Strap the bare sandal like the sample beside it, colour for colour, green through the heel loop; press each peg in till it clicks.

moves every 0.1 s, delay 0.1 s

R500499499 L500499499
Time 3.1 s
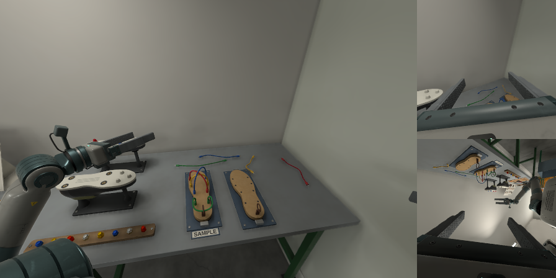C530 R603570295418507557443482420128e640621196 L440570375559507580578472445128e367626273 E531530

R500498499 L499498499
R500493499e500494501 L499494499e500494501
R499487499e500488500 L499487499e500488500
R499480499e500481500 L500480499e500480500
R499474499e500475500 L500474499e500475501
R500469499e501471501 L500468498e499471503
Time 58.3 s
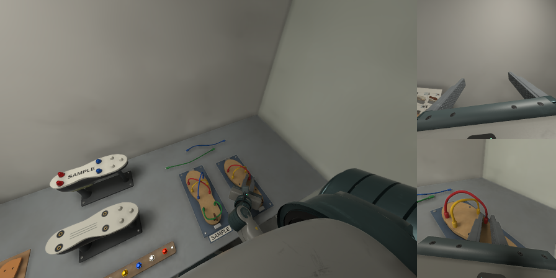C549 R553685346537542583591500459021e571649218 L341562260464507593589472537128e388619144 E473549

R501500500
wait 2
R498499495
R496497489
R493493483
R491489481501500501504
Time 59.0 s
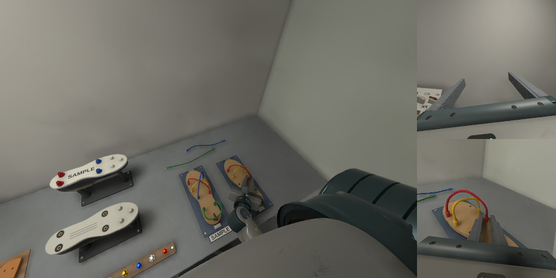C549 R551684343537543583591500459021e570648215 L341562260464507593589472537128e388619144 E473549

R484482482502498505500
R476476485505496510500e502491482
R466469495507491520500
R457466506509486530500
R450466520505484537500e538501522
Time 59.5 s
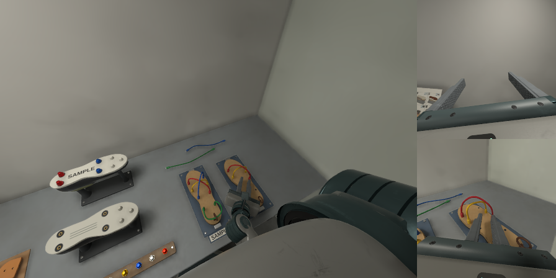C549 R540674339522542588592520467025e573644210 L341562260464507593589471537128e388619144 E473549

R444470530499484539500e537511547
R439476540491486536500e528523575
R438484546485488532500e515528594
R439492551479489528500e501528609
R441499552474490524500e489523615
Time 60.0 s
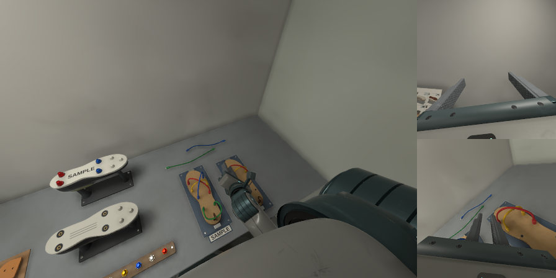C549 R516665355482553583576561478025e582652238 L341562260464507593589472537128e388619144 E473549

R444505553470491520500e477515619
R447510552466492517500e468506617
R451514552463493514500e460497614
R454516549461494512500e454488608
R459518545460494509500
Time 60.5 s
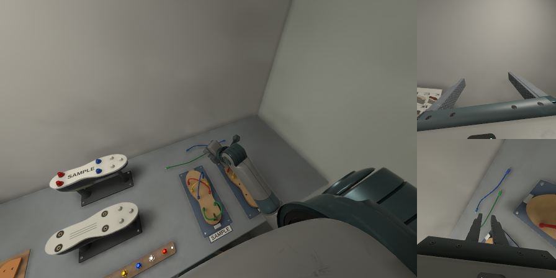C549 R494670377459577548564562454025e569655285 L341562260464507593589472537128e388619143 E473549

R463518541460495507500
R469518534462495505500
R474516528466495503500
R478515523468495502500
R482515519473496501500
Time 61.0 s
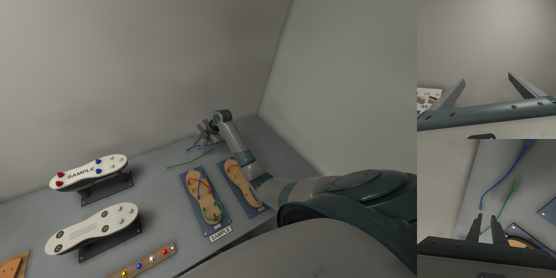C549 R481678391451587500564536432025e550642318 L341562259464507593589472537128e388619143 E473549

R484515517476497501500
R486516516480498500500
R488515514483498500500
R489515511488498499500
R492514507493499499500
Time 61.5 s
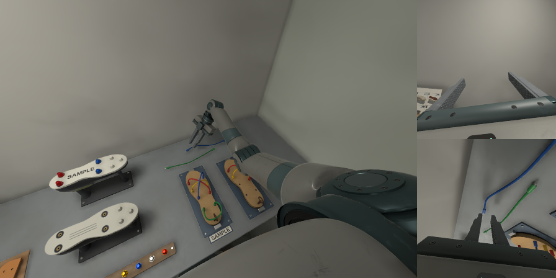C549 R474684398451583472567515427025e537625337 L341562259464507593589472537128e388619143 E473549

R494512504497500499500
R498508502
hold
hold
hold
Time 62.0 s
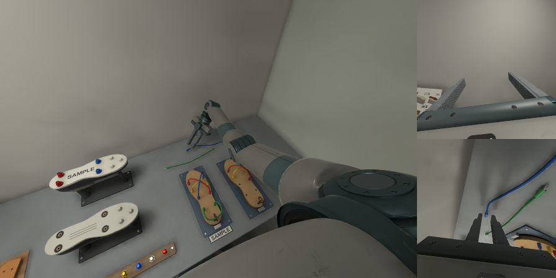C549 R472688399452582470567512427025e534621341 L341562259464507593589472537128e388619143 E473549

hold
hold
hold
R501498498
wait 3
R500505500
